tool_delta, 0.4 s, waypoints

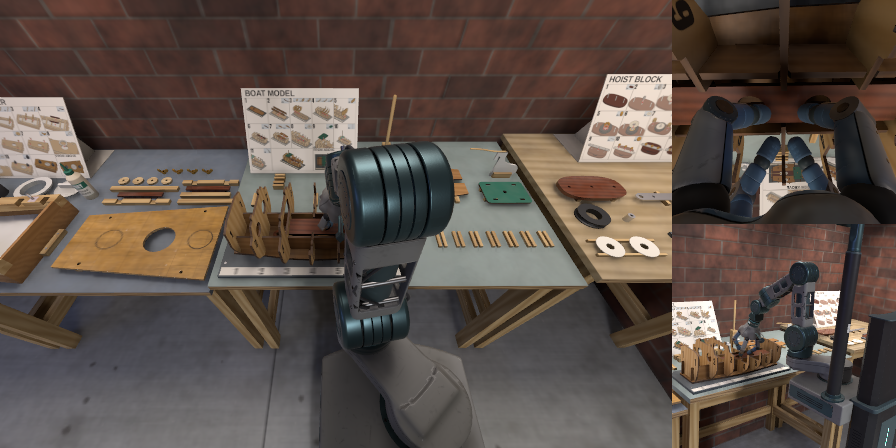R 7 607 518, -3 92 40, -70 -30 64, 35, tips 0 -34 157, 35 0 158, 0 20 152, -19 0 152. Base. Head 0 52. Camera 665, 0 78 62, 100 0 0

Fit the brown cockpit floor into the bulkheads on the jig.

R503496505496496500484t500511497i480500492m500500499r500500500
